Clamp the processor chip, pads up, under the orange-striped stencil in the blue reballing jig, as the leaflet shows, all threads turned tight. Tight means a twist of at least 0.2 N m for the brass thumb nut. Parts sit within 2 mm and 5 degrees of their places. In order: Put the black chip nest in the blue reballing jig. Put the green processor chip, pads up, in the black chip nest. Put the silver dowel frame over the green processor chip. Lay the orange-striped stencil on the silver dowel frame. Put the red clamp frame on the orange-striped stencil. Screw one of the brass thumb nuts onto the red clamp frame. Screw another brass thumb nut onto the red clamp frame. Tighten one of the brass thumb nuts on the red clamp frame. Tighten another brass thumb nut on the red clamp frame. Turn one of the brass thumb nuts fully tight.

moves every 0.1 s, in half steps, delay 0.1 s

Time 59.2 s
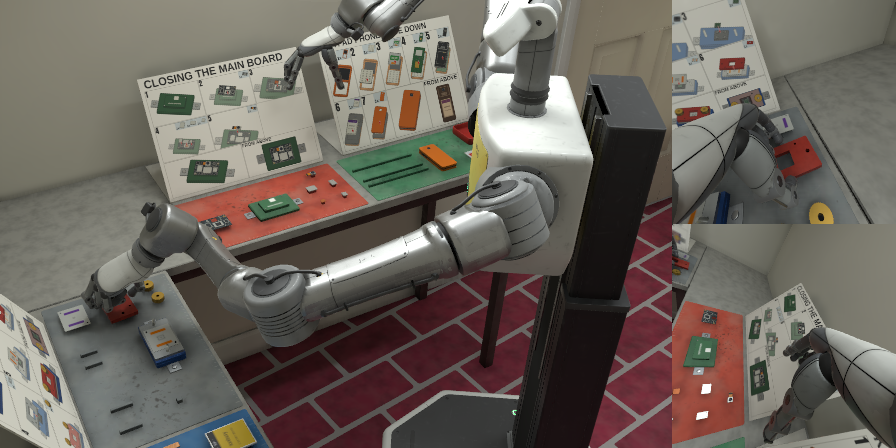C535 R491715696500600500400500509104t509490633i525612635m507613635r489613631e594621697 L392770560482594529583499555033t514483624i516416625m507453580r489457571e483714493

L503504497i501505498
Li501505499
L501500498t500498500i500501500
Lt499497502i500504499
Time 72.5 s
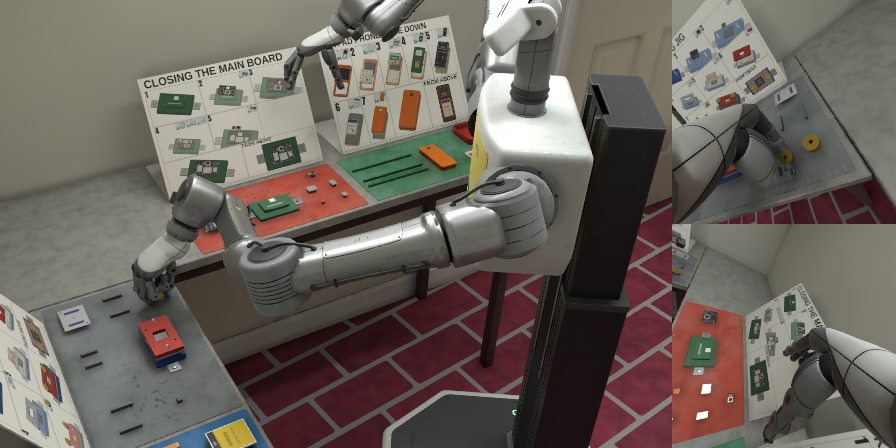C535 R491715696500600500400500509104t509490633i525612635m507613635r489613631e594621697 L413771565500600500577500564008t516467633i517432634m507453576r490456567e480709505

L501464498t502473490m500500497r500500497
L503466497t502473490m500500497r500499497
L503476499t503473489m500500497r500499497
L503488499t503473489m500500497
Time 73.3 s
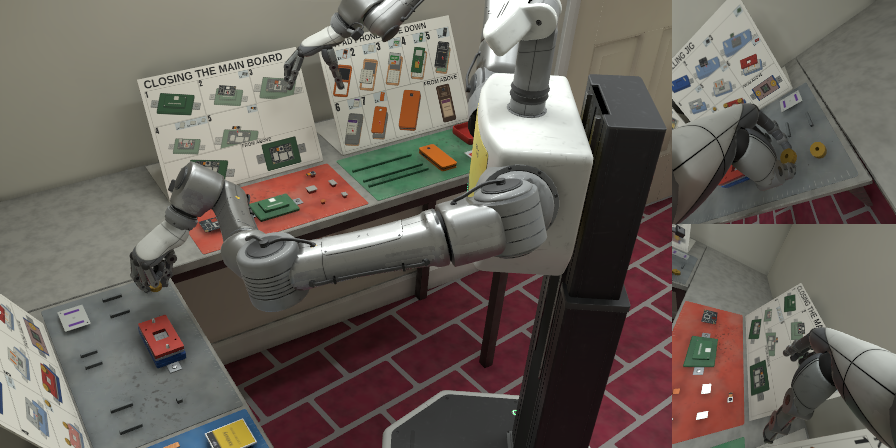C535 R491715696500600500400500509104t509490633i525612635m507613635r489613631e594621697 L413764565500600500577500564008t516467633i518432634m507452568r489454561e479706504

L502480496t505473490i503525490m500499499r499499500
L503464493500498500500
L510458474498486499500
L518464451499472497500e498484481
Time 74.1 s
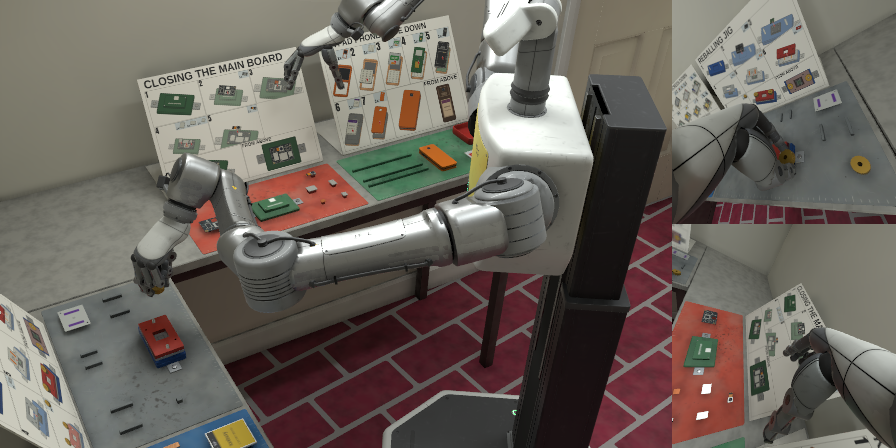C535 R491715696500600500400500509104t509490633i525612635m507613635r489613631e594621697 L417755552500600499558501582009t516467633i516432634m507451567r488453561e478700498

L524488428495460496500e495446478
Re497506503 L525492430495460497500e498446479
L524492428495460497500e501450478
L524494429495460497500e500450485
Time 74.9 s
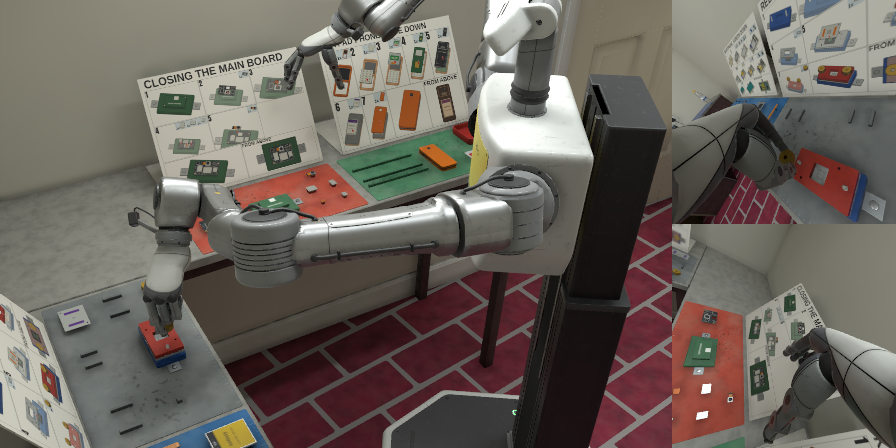C535 R491715696500600500400500509104t509490633i525612635m507613635r489613631e594621698 L426755525504600494509505599009t516467633i516432634m507451567r488453561e479681487

L503524497e496496518
L501512498e497504512
Le499508502
L503502497
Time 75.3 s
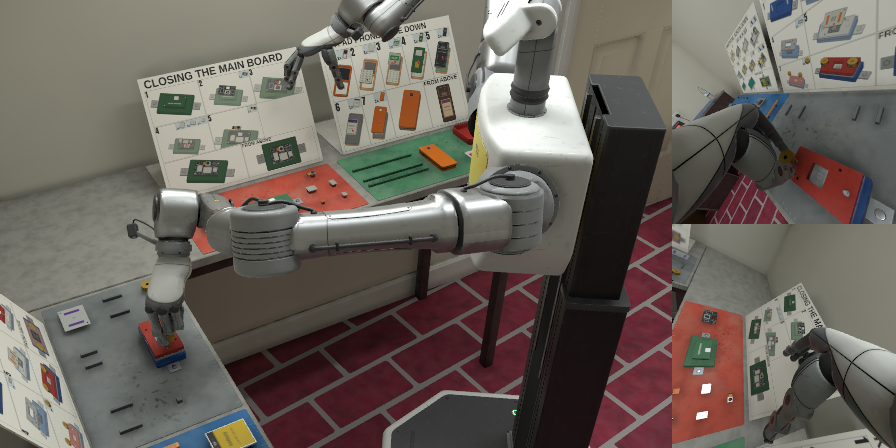C535 R491715696500600500400500509104t509490633i525612635m507613635r489613631e594621697 L426760524505600493508507599009t516467633i516432634m507451567r488453561e478679489

L503500499
hold
hold
Lt504473490
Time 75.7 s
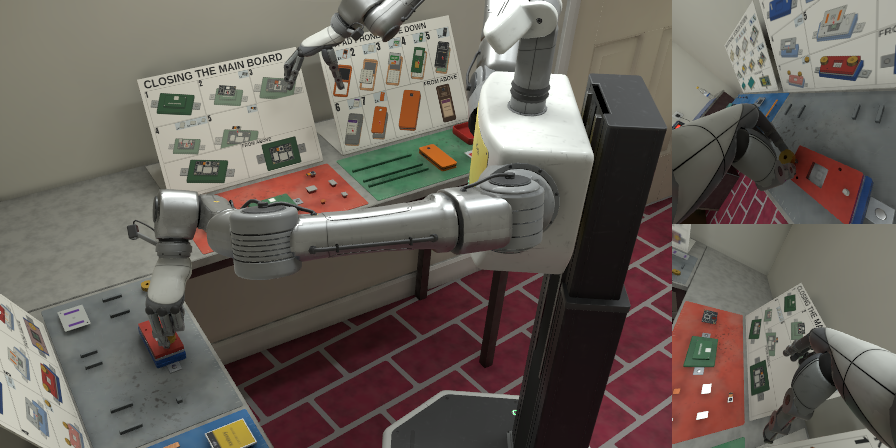C535 R491715696500600500400500509104t509490633i525612635m507613635r489613631e594621698 L426760524505600493508507599009t516467633i516432634m507451567r488453561e478679489

L502498496502500501500t504473490
Lt504473490
Lt504473489
Lt504473489
L501500498503500503500t504473490
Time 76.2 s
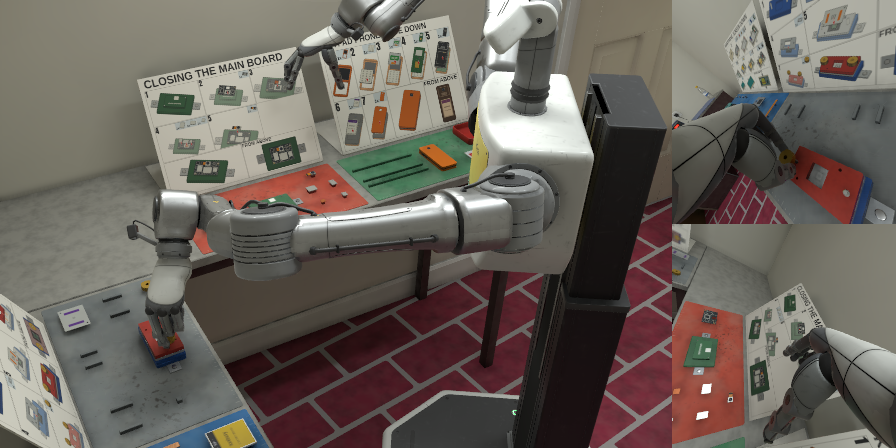C535 R491715696500600500400500509104t509490633i525612635m507613635r489613631e594621698 L426760524505600494508506600009t516467633i516432634m507451567r488453561e478679489

L499502497504500506500t504473490
L499502497506500507500t504473490
L499504497507500508500t504473490i505526490
L501504498t504473490
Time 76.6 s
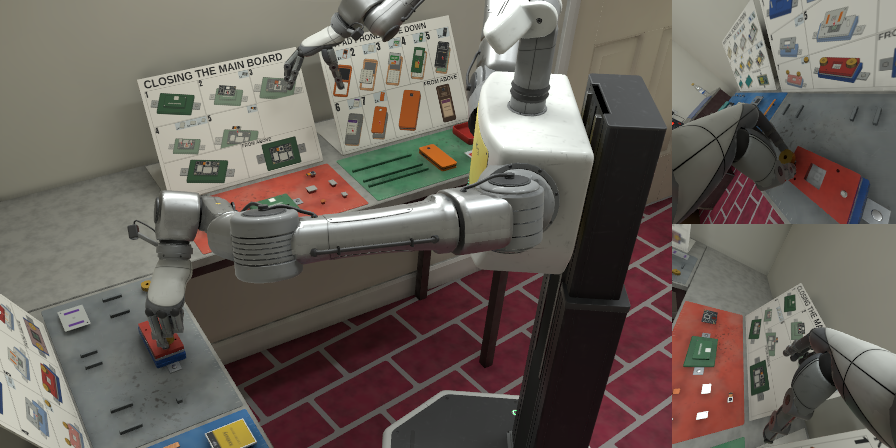C535 R491715696500600500400500509104t509490633i525612635m507613635r489613631e594621698 L425761524501600496507504600009t516467633i516432634m507451567r488453561e479679487

L502506496t503473489i504526489
L503506499t504474490
L501506498t504474490
Lt504473489
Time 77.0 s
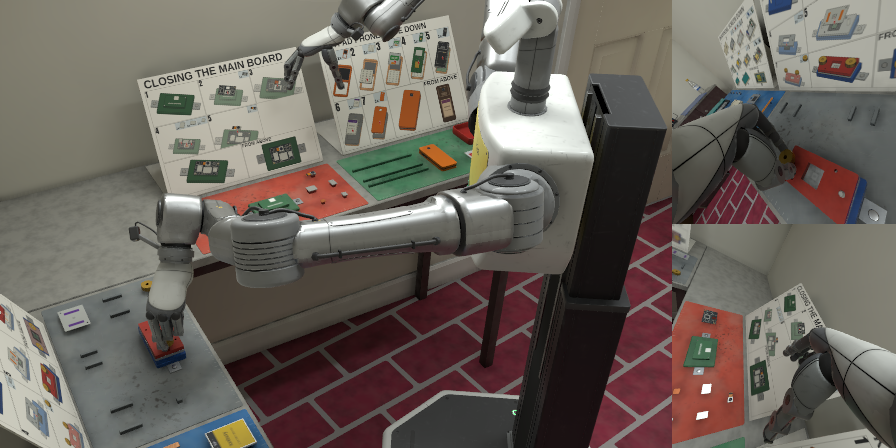C535 R491715696500600500400500509104t509490633i525612635m507613635r489613631e594621698 L425762524499600498507502600009t516466633i516432635m507451567r488453561e479680486

Lt504473490
Lt504473490
Lt504473490
L503498499499508502500t503476491i504524491
L501498498499546502500t502481493i503519493e508486473
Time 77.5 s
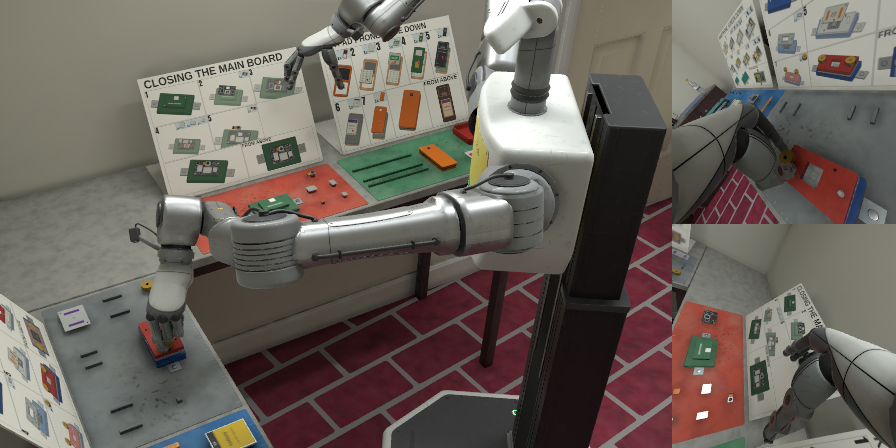C535 R491715696500600500400500509104t509490633i525612635m507613635r489613631e594621698 L425763524499600498507502600009t516466633i516432635m507451567r488453561e479681486

L501498498500590500500t502484495i503516495
L503498497502612501500t502486496i503514496e530470421
L503498497502616501500t501487496i502513496
L503498499502618501500t502488496i502512496
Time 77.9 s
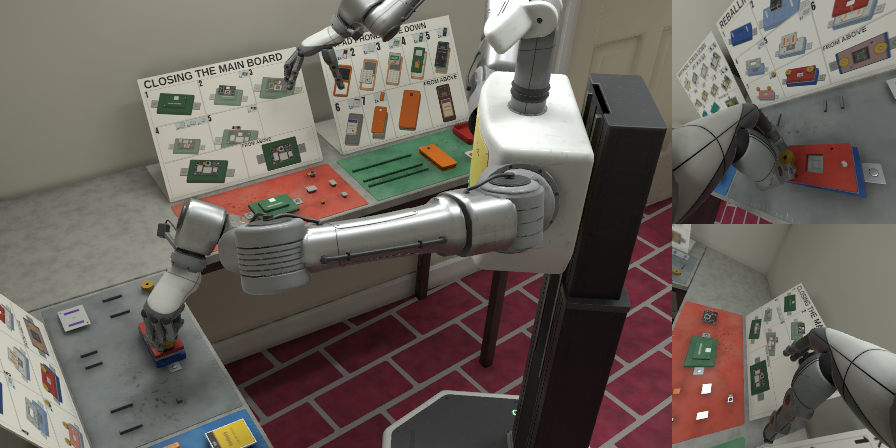C535 R491715696500600500400500509104t509490633i525612635m507613635r489613631e594621698 L425763524498600498556502583010t516467633i517431635m507451567r488453561e482676476

L503498499502620501500t502487496e551484409
L503498499503620499500t502485496i502514496
L504498500503620499500t502482495i502516495e551480427
L503498497504618500500t502481494i503518494
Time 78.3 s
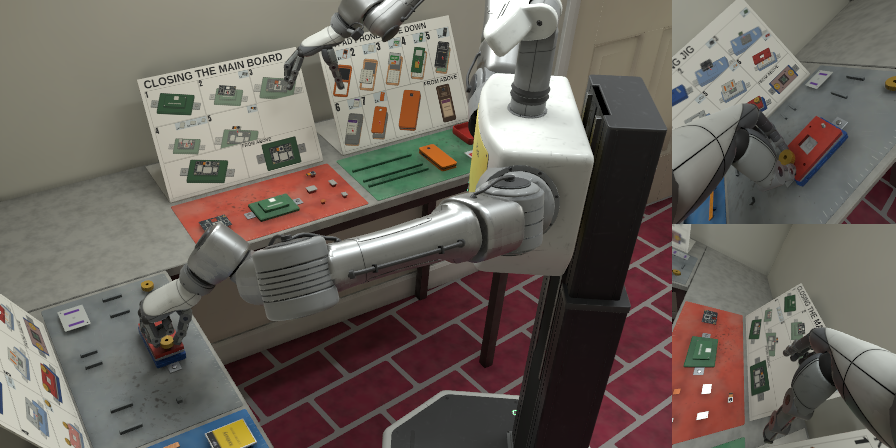C535 R491715695500600500400500509104t509490633i525612635m507613635r489613631e594621697 L425763524499600499599501514010t516467633i517431635m507451567r488453561e492672458

L503498497504604500500t501486496i502514496
L503496499504526502500t500496499i501505499e504498495
L502496501502440501500t500501500i499500500
L502496501500394500500t500501500i500499500e472530533
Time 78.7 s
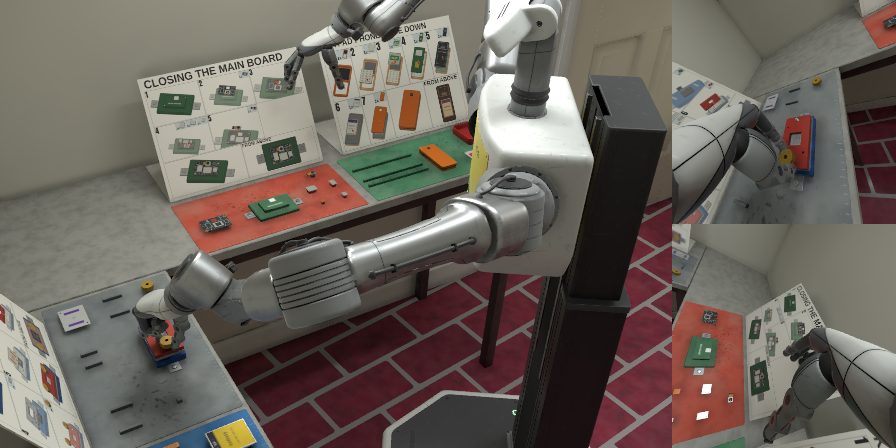C535 R491715695500600500400500509104t509490633i525612635m507613635r489613631e594621697 L425763524499600501593501463010t516467633i516430635m507451567r488453561e496670452

L500498500500382500500t500501500
L500498500500380500500t500501500e445516581
L500498500498380499500
L500496500496380498500e446518598
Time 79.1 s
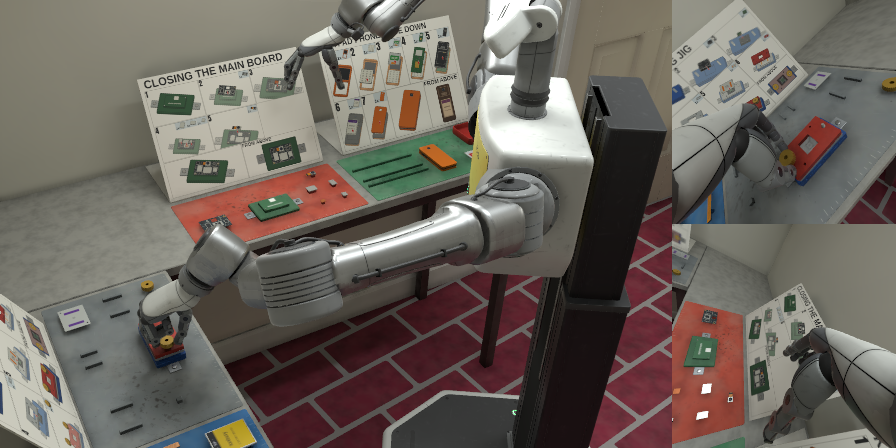C535 R491715695500600500400500509104t509490633i525612635m507613635r489613631e594621697 L425763524499600502594500533013t515469634i516429635m507451567r488453561e490673460

L503498499497382497500t500501500m500502513r501503511e453524597
Re496504498 L503496499497380497500i500499500e459522598
L503498499497396497500t501489498i502510498m500501509r500502507
L503498499496474498500t502477493i503521493m500499499r500500498
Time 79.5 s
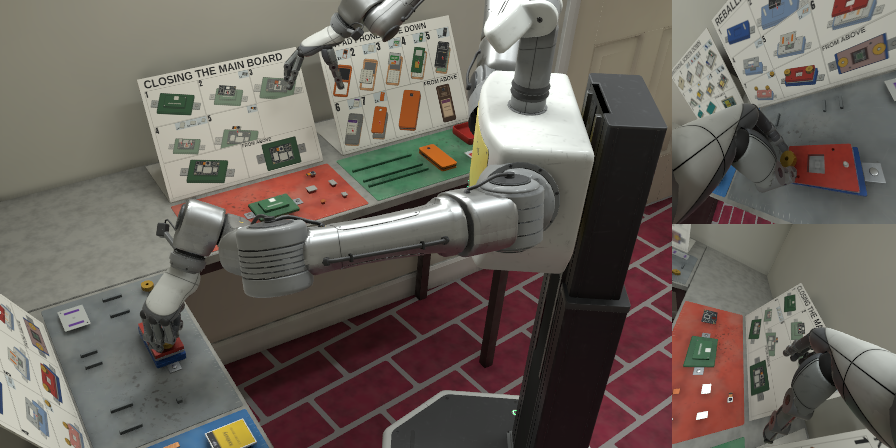C535 R491715696500600500400500509104t509490633i525612635m507613635r489613631e594621697 L425762524500600501529499596013t515471634i517429635m507454579r489456570e480679482

L501496498498560499500t503470489i504528489m500500496e512484470
Re495504506 L503496497500606500500t502473490i504525490r500500497
L503496497500616500500t502474491m500500497r500500497
L503498499500618500500t502477492i504522492m500500497r500500497
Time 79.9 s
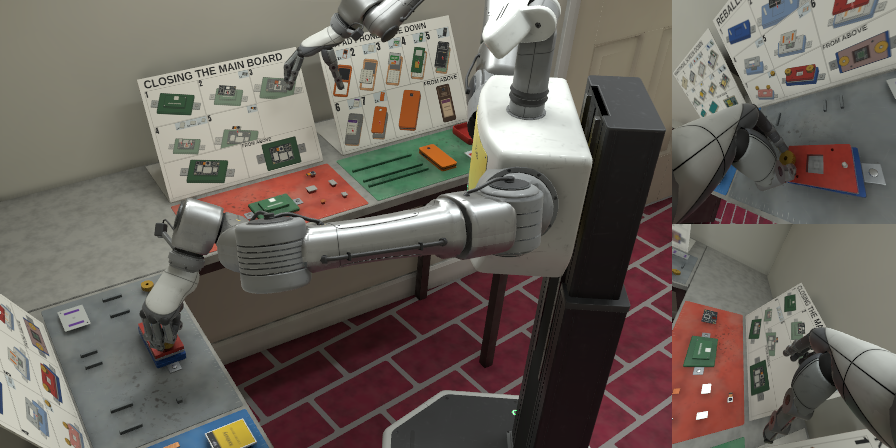C535 R491715696500600500400500509104t509490633i525612635m507613635r489613631e594621697 L425762524500600500555500583008t516467633i516432634m507453576r489456567e483676475

L503498499502618501500t502479493i503520493m500500497r500499497e550490411
L503496499502620501500t501481494i502518494m500500497r500499497
L503496497504618502500t501483495i502516495m500500497r500499497e546486433
L502498496504618500500t501485495i502515495m500500497
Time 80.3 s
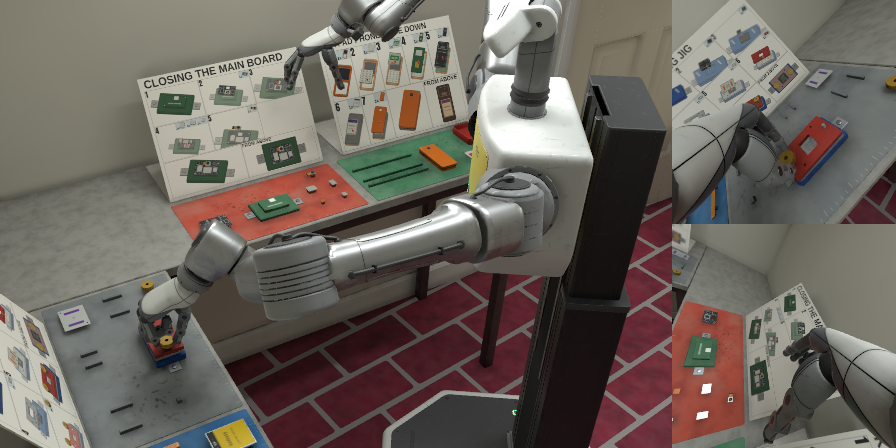C535 R491715696500600500400500509104t509490633i525612635m507613635r489613631e594621697 L425762524501600498599500515008t516467633i517432635m507453572r489456563e492673458

L503498499503604499500t500489497i501511497r500499499
L501498498504526502500t500497499i500504499m500500501r500500501e508494493
L499496497504440502500t500501500i500501500m500500502
L501498498502392501500i501500500
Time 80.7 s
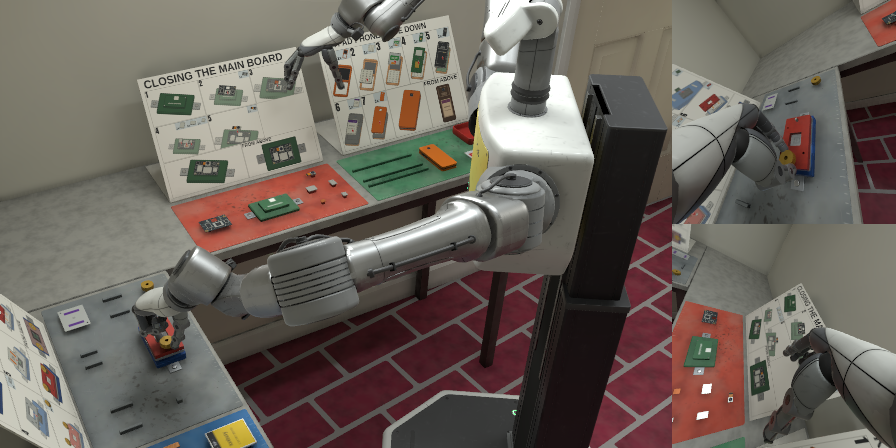C535 R491715696500600500400500509104t509490633i525612635m507613635r489613631e594621698 L425762524500600499590499456009t516468634i516431635m507453569r489455562e496668452

L501498498500382500500t500501500i501499500e457526555
L500498500500382500500
L500498500497380501500t500501500i500499500e445514591
L503500499498380499500
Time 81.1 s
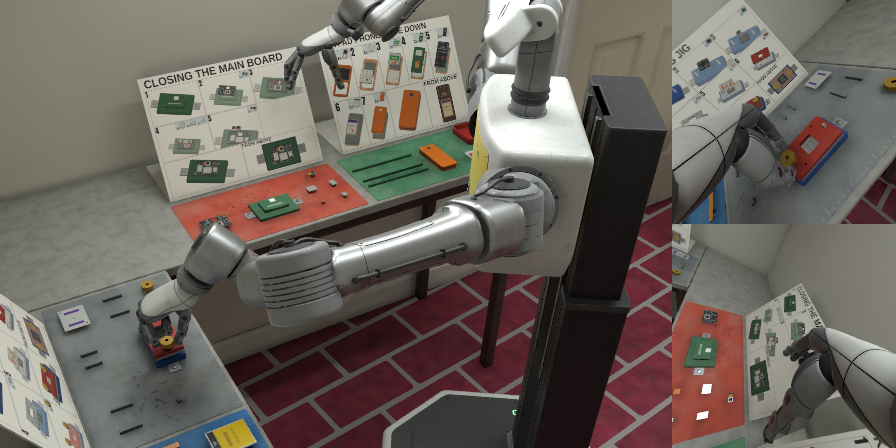C535 R491715695500600500400500509104t509490633i525612635m507613635r489613631e594621697 L425762524500600502590499543013t515470634i517429635m507453571r489455562e488675465

L502498501496382498500t500501500i499500500m499500509r500501509
L503498499496382498500t500499500i499500500e459522600
L504498500496396498500t501488498i501511497m500499505r500501505
L504496502496472498500t502477493i503522492m500499498r500500498
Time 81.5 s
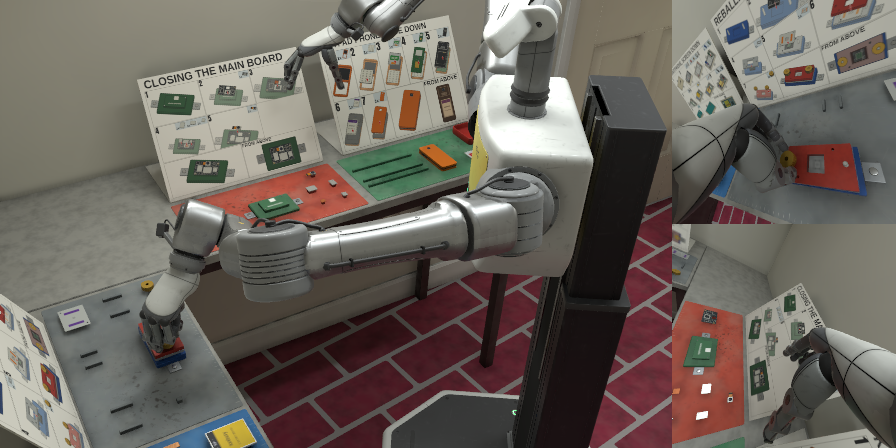C535 R491715696500600500400500509104t509490633i525612635m507613635r489613631e594621697 L425763524500600501539499592014t515471634i517429635m507454578r489456569e482678478

L503498499498558499500t503470489i504527489m500500496
L502496496500606500500t502474490i504525490r500500497e526476433
L502496496500618500500t502475491m500500497r500500497
L501498498500620500500t502476492i504523492m500500497r500500497
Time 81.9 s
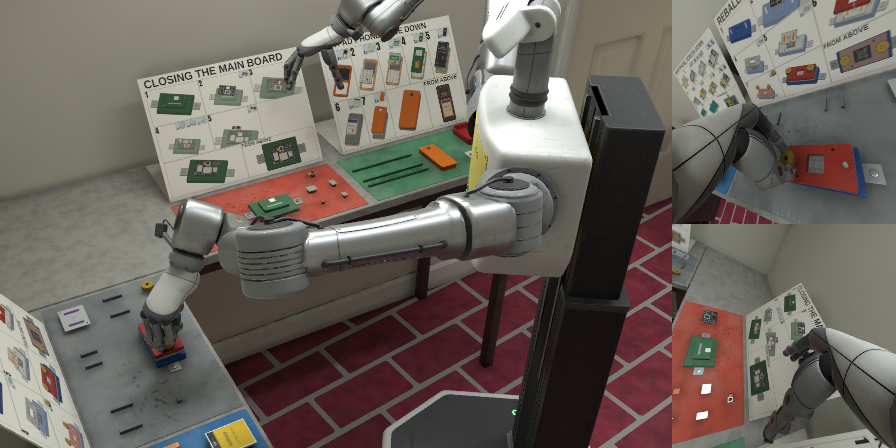C535 R491715696500600500400500509104t509490633i525612635m507613635r489613631e594621696 L425762524500600500555500583008t516467633i516432634m507453576r489456567e483677475

L501498498502618501500t502478493i504521493m500500497r500499497e549484412
L503498499502618501500t501481494i503519494m500500497r500499497
L503498499502618501500t501483495i503516495m500500497r500499497e546482433
L503498499503618499500t501486496i502513496m500500497
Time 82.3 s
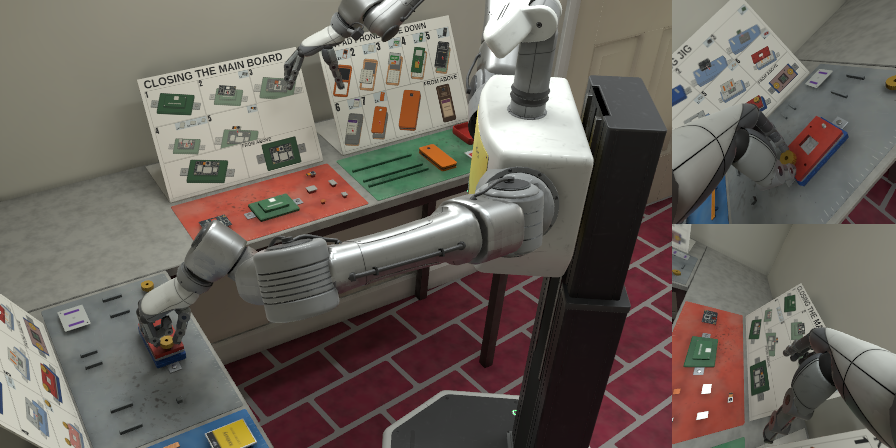C535 R491715696500600500400500509104t509490633i525612635m507613635r489613631e594621697 L425762524501600499599500515009t516467634i517432635m507453572r489456563e492673458

L503498499504610500500t500488497i502512497m500499497r500499498e519460482
L501498498504572500500t500490497i501511496
L501496498t500490498i501511497m500499499r500498499
Lt500491498i501510497
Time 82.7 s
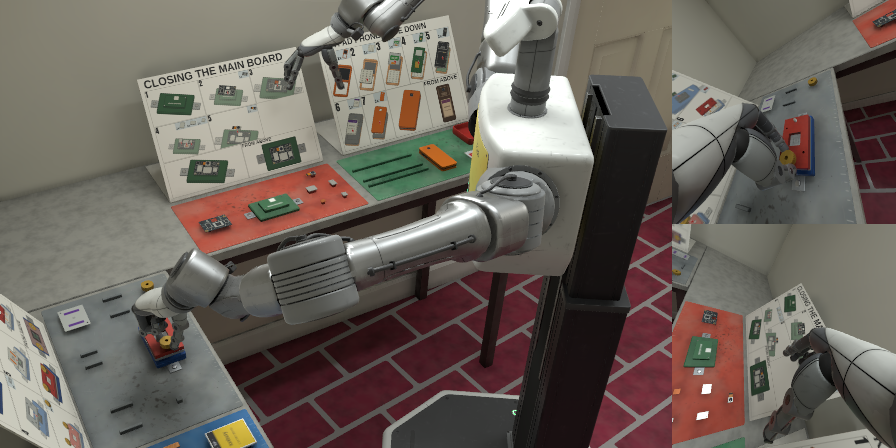C535 R491715695500600500400500509104t509490633i525612635m507613635r489613631e594621698 L425762524500600499584499446010t516467634i517431635m507452568r489454561e496666453

Lt500489497i502512497
L503498499502492501500t500491498i501509498
L503500499500454500500t500497499i500503499
L503498499500412500500t500501500i500499500e489546504
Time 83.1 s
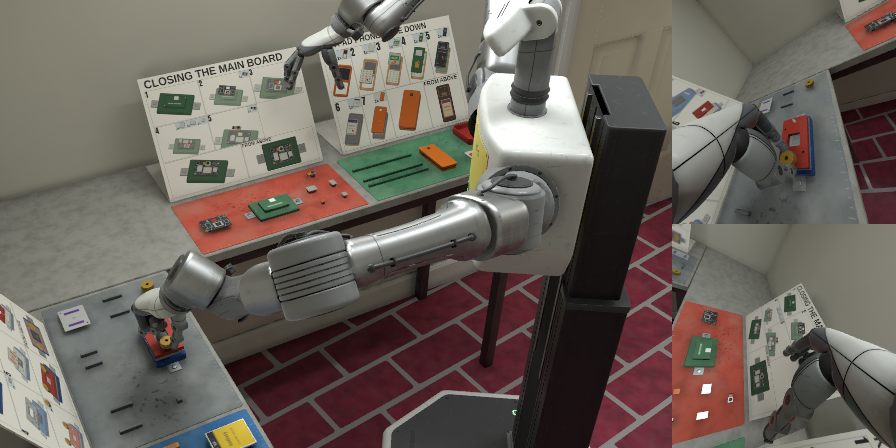C535 R491715696500600500400500509104t509490633i525612635m507613635r489613631e594621698 L425762524500600500584500446010t516468634i517431635m507452568r489453560e497666452

L501498498500388500500
L500498500499382502500t500501500e457528555
L500500500499382502500t500501500i500500499
L502498501497380501500t500501500i500499500e444514593
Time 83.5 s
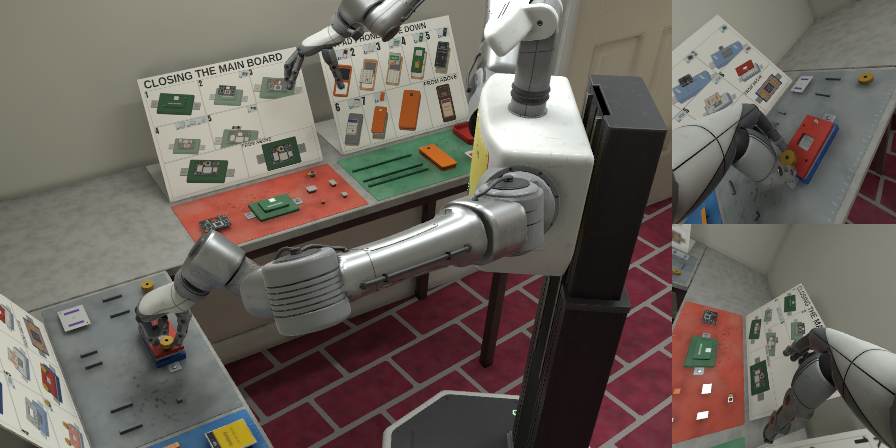C535 R491715695500600500400500509104t509490633i525612635m507613635r489613631e594621698 L425762524500600501597499523013t515470634i517430635m507452568r489453560e490675460

L503498499496382498500t500501500
L502496501496380498500m500501512r500504511
L503498499496380498500t500499500i500503500e459526594
L504500500496396498500t501488498i501510498m500500508r500502508
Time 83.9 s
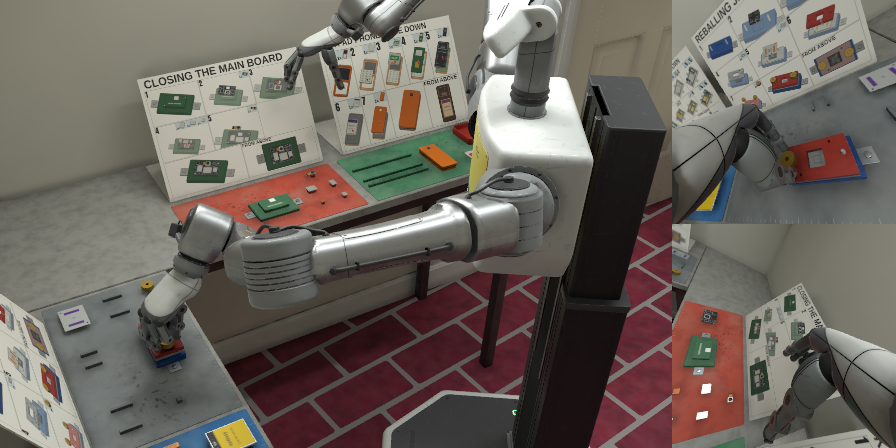C535 R491715696500600500400500509104t509490633i525612635m507613635r489613631e594621697 L425762524500600502548499588014t515471634i517428635m507453574r489456566e482679477

L504498502496476498500t502478494i503520494m500500499r500499499
L503500499498560499500t503472490i504524490m500500496r500500497e511488472
L502498496499608502500t502478493i503522492r500500497
L502498496499616502500t501480494i502520493m500500497r500500497
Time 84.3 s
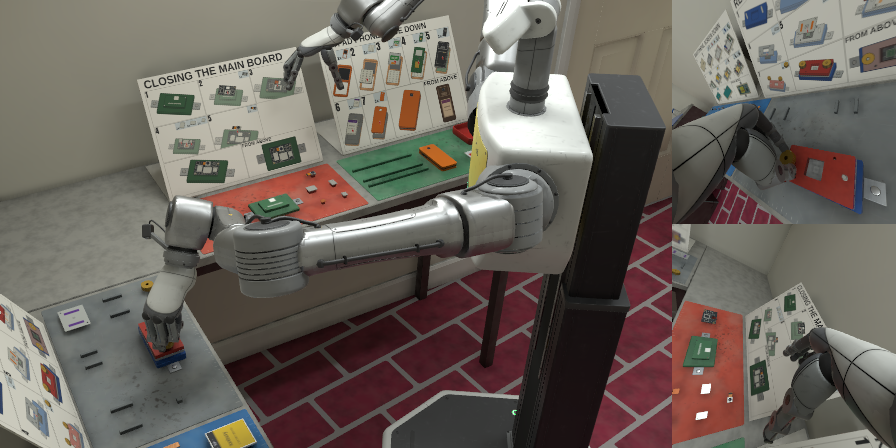C535 R491715696500600500400500509104t509490633i525612635m507613635r489613631e594621697 L425762524500600500547500588008t516467634i518432635m507453576r489456568e483678474

L501498498500618500500t501481494i502518494m500500497r500500497e542478418
L503498499500618500500t501483495i502515495m500500497r500500497
L503498497502618501500t501486496i502512496m500500497r500499497
L503498497504618500500t501488497i502511497m500500497r500499497e547486431
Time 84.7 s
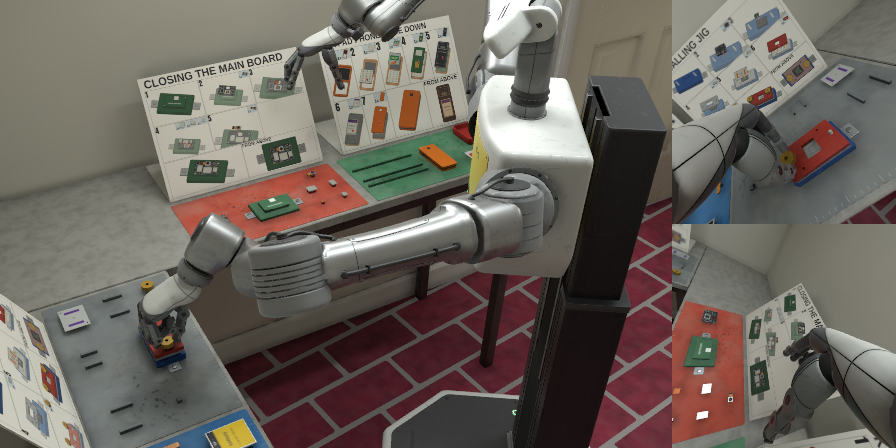C535 R491715696500600500400500509104t509490633i525612635m507613635r489613631e594621696 L425762524501600499594500535009t516467634i516432635m507453573r489456565e489675462

L503498497503620499500t500489497i501510497m500500497
L501498498504604502500t500493498i501508498e520462481
L501498498504526502500t500498499i501503499m500500501r500500501
L501498498504440500500t500501500i500501500m500500502
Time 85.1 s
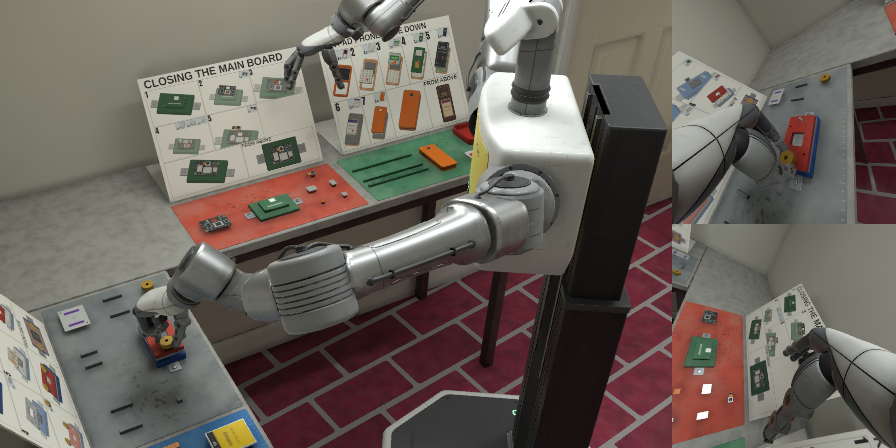C535 R491715695500600500400500509104t509490633i525612635m507613635r489613631e594621698 L425762524500600499588500453010t516468634i516431635m507453569r489455562e497669452

L501500498503392499500i500499500e474540528
L501498498500382500500t500501500
L501498498499380502500i500500499e448518575
L500498500497380501500t500501500i500499500
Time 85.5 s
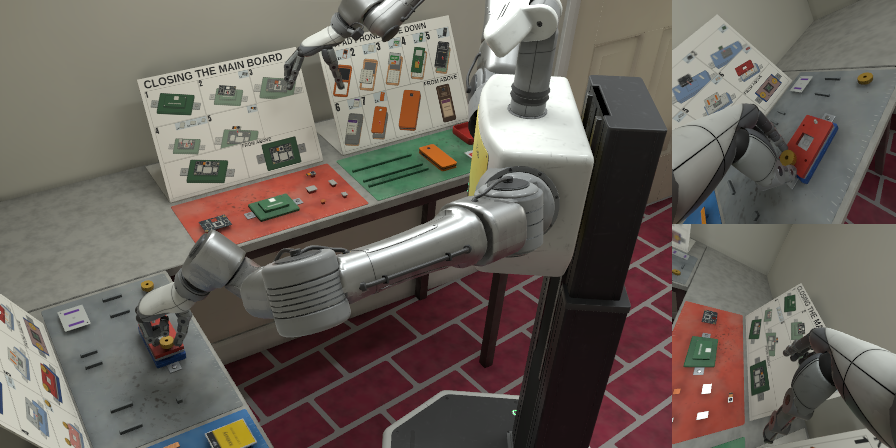C535 R491715695500600500400500509104t509490633i525612635m507613635r489613631e594621697 L425762524501600501597499523012t515469634i516429635m507453571r489455563e490675460

L500498500496380500500t500501500i500498500
L502500501496382498500i500499501m499500509r500501508e452524599
L503500499498380499500i500503500
L504498500496396498500t501492499i501507499m500500506
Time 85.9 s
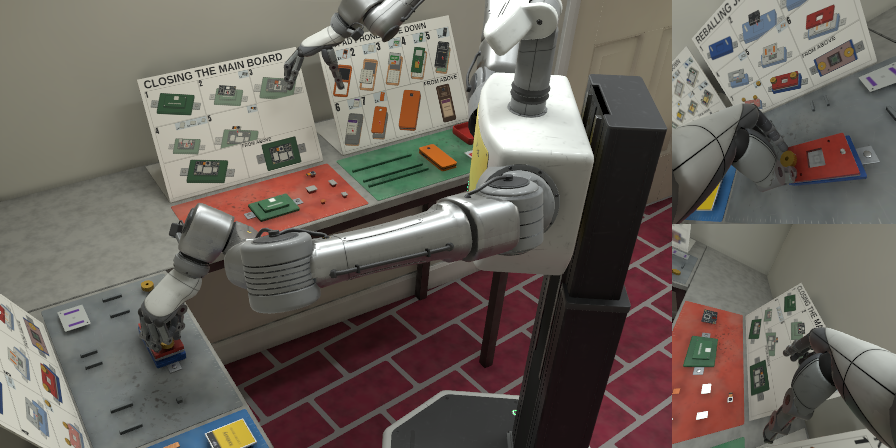C535 R491715696500600500400500509104t509490633i525612635m507613635r489613631e594621698 L425763524500600501548499587014t515471634i517427636m507453576r489456567e482680477

L504498500496474498500t502481495i502517495m500500499r500499499e489506533
L503498499498558499500t502475492i503521492m500500496r500500497
L502498496500606500500t502479493r500500497
L502498496500616500500t501480494i503519494m500500497r500500497e536478417
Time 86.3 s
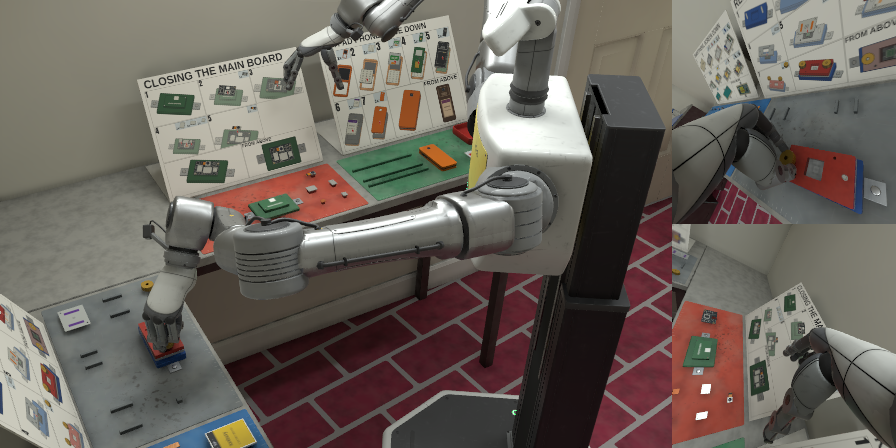C535 R491715696500600500400500509104t509490633i525612635m507613635r489613631e594621697 L425763524500600500538500593009t516467634i516431635m507453577r489456569e481680478

L501498498499618502500t501481494i503518494m500500497r500500497
L501498498502618501500t501482495i503516495m500500497r500500497e548480414
Re495504497 L501498498502618501500t501484495i503515495m500500497r500499497
L503498499502618501500t501485496i502513496m500500497r500499497
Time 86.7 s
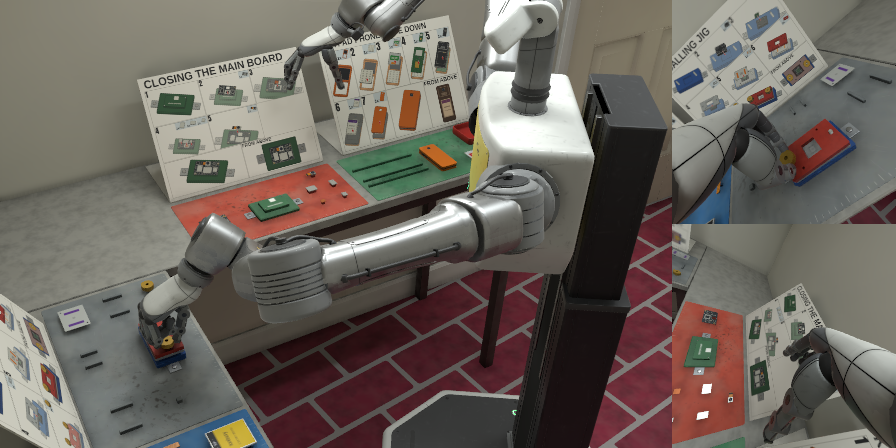C535 R491715696500600500400500509104t509490633i525612635m507613635r489613631e594621698 L425763524501600499594500535009t516467634i517432635m507453573r489456565e489676461

L503498499504618500500t500487496i501512496m500500497r500499497e540472450
L503498499504604500500t500490498i501509498
L501496498504526500500t500497499i501504499m500500501r500500501
L500496500502440501500t500501500i501501500m500500502e491526505
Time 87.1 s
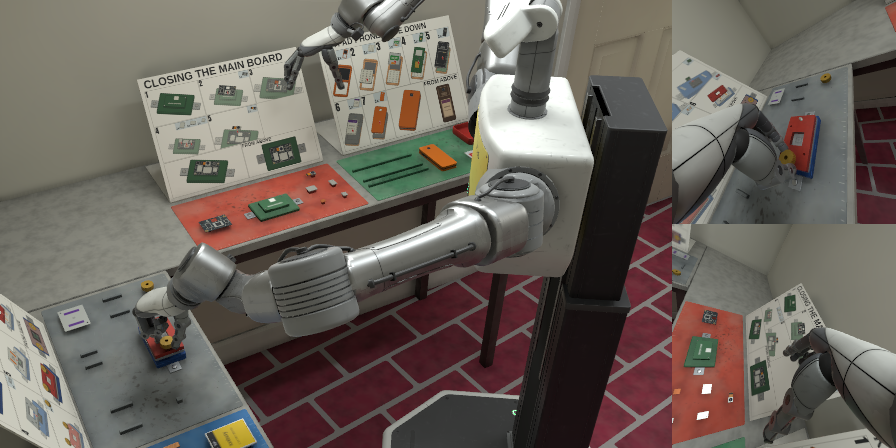C535 R491715695500600500400500509104t509490633i525612635m507613635r489613631e594621697 L425763524500600499588499453009t516467634i516430635m507453570r489455561e497670451

L501498498502392501500t500501500i501500500
L500498500501382503500t500501500e457528555
L501500498500380500500t500501500i500500499
L500498500498380499500i500499500e444518589
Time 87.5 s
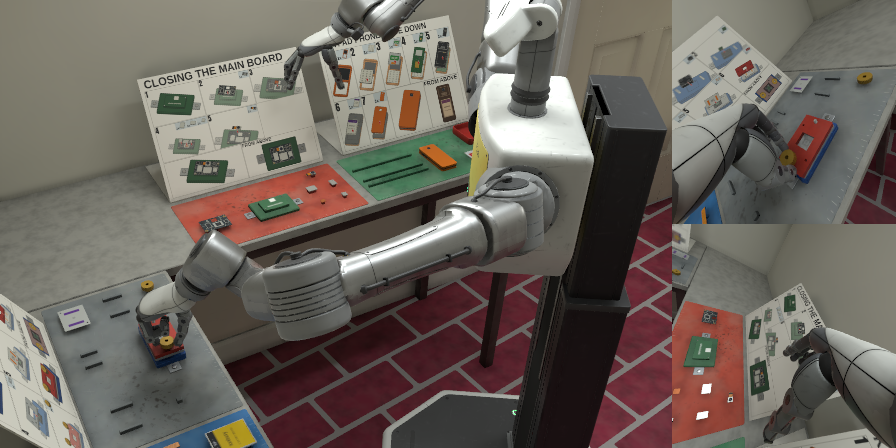C535 R491715696500600500400500509104t509490633i525612635m507613635r489613631e594621697 L425763524500600501599499512012t515469634i517429635m507453572r489455563e493675456

Re497504505 L500498500498380499500t500501500i500499500
L500498500496380500500i499499500m500500509r500502508e451522603
L503500499496380498500i499503500
L503496499496396498500t501489498i500509498m500500505r500501505
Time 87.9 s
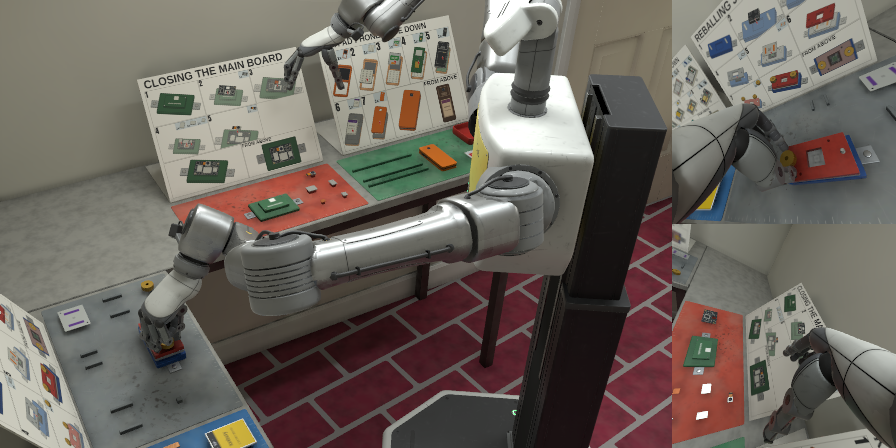C535 R491715696500600500400500509104t509490633i525612635m507613635r489613631e594621698 L425763524500600502557499582014t515471634i517428635m507453574r489456565e483680472

L504498500496474498500t502478494i503519494m500499498r500499498
L503498499497558501500t503470489i504526490m500500496r500500497e511484472
L502498496499606502500t502475491i504523491r500500497
L502498496500616500500t502477492i504521492m500500497r500500497
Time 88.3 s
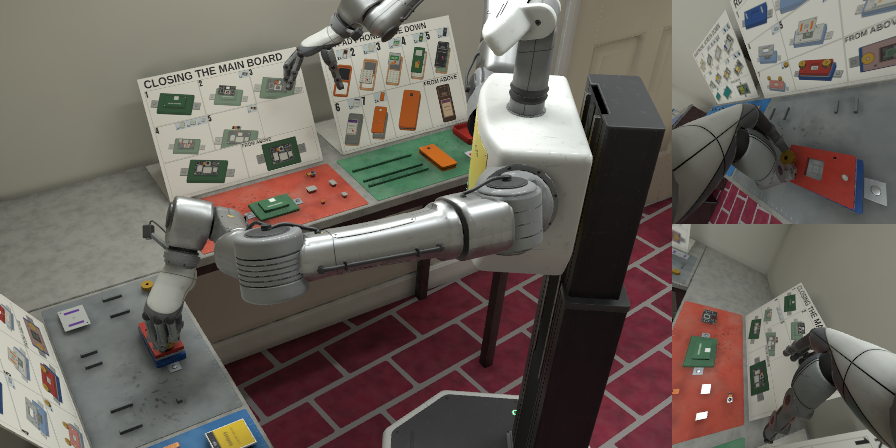C535 R491715696500600500400500509104t509490633i525612635m507613635r489613631e594621697 L425763524500600500538500593009t516467634i516432635m507453577r489456568e481681478

L502498496500618500500t501479493i503519493m500500497r500500497e544478414
L501498498502618501500t501482494i502516494m500500497r500499497
L501498498502618501500t501484495i502515495m500500497r500499497
L501498498502618501500t501485496i502513496m500500497r500499497e550480430
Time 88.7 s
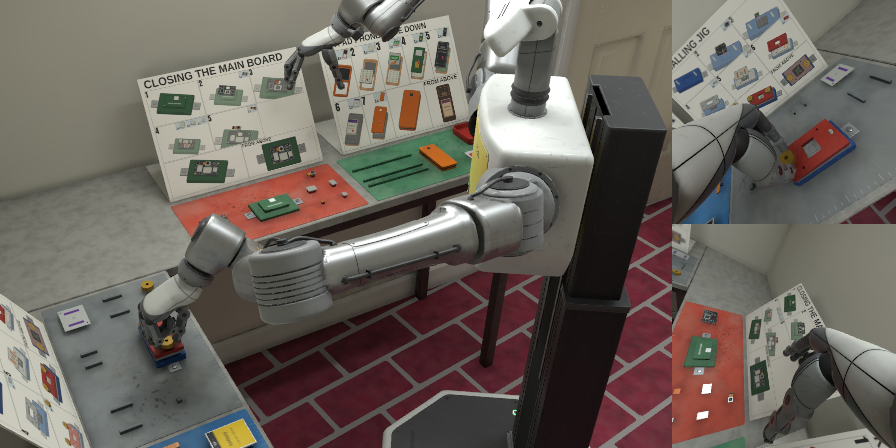C535 R491715696500600500400500509104t509490633i525612635m507613635r489613631e594621697 L425763524501600499594500535009t516467634i516432635m507453573r489456564e489676461

L501498498503620499500t501486496m500500497
L503498499504612500500t500486496m500500497r500499498e519454482
L501496498504572500500t500487496i502513496m500499498
L500496500504528502500t500487496m500499498r500498499
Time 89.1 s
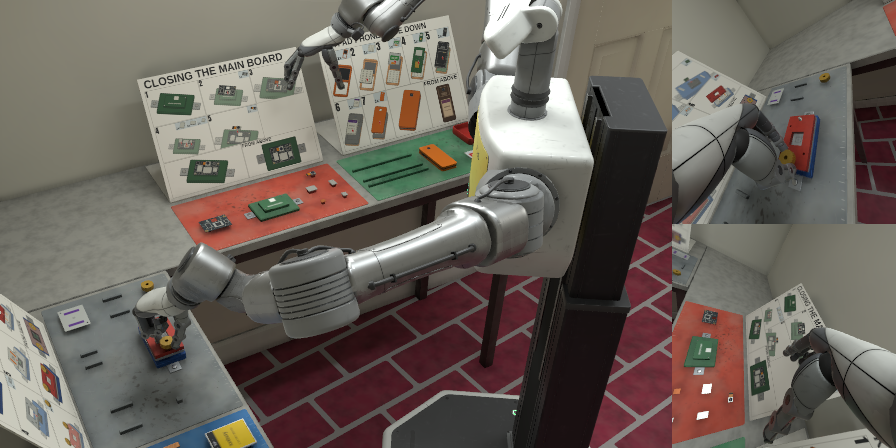C535 R491715695500600500400500509104t509490633i525612635m507613635r489613631e594621698 L425763524500600499586499448009t516467634i516431635m507453569r489455561e497668452

Lt500487496i502514496
L501496498t500486496
L501498498501492498500t500489497i502511497
L500498500501454498500t500496499i501504499
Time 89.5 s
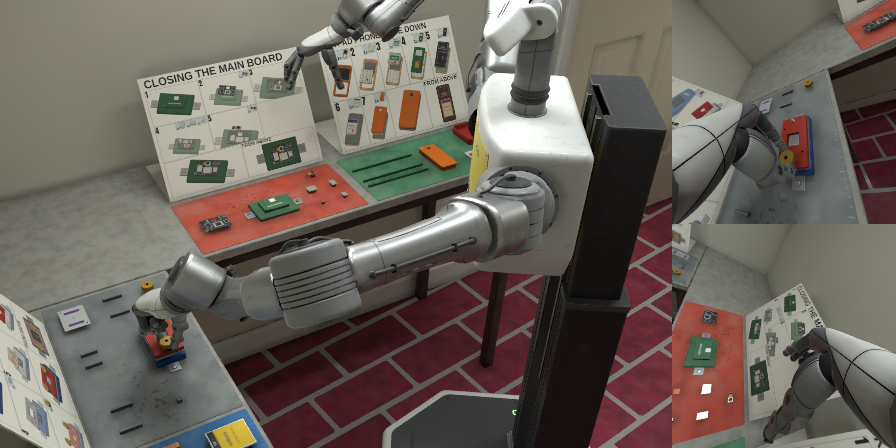C535 R491715695500600500400500509104t509490633i525612635m507613635r489613631e594621698 L425763524500600500583500444009t516467634i516431635m507452568r489453560e497668452

L500498500500410500500t500501500i500499500
L501498498499386502500e475546526
L503498499499382502500
L502498501499382502500t500501500i500499500e448520575
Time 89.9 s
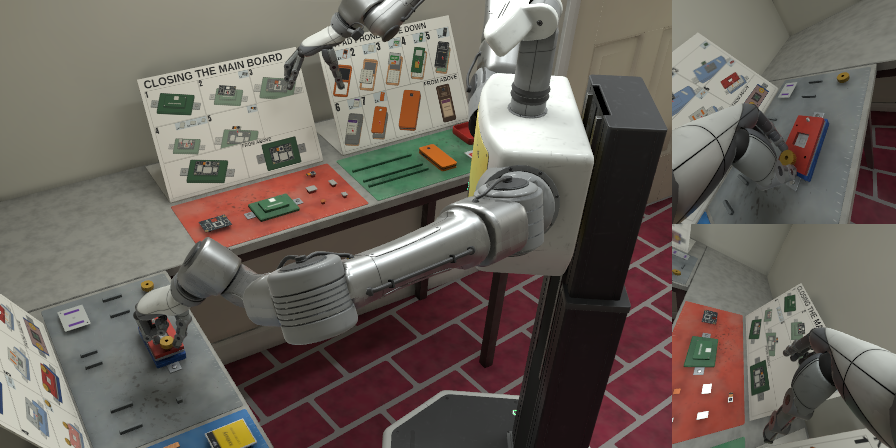C535 R491715695500600500400500509104t509490633i525612635m507613635r489613631e594621697 L425763524501600501600499503013t515469634i516429635m507452568r489453560e493677455

L502498501497382501500
L502498501496382500500e445520600
L503498499496382498500m499501513r500503511
L503496499496382498500i500503500e460524596
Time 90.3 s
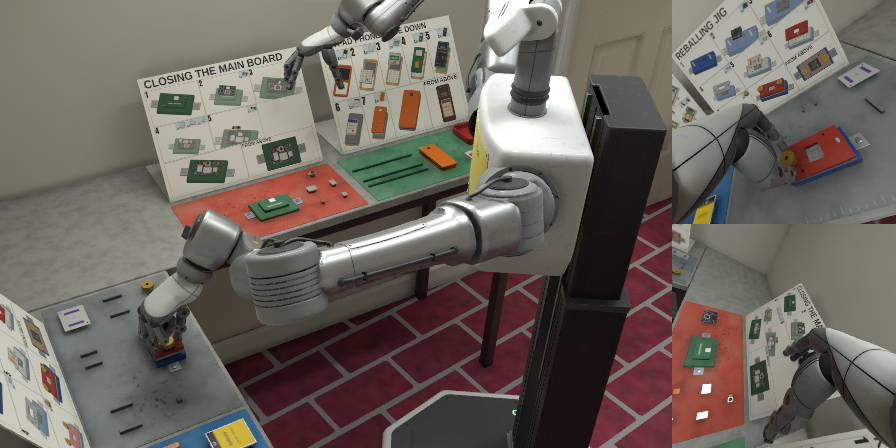C535 R491715696500600500400500509104t509490633i525612635m507613635r489613631e594621697 L425763524500600501565499576014t515470634i516428635m507452568r489453561e484681472

L503498499496396498500r500502509
L502498501496474498500
L503500499498558499500t501491498i501505498m500500499r500500499e512488470
L504498495498606499500t501482495i502515495m500500497r500500497
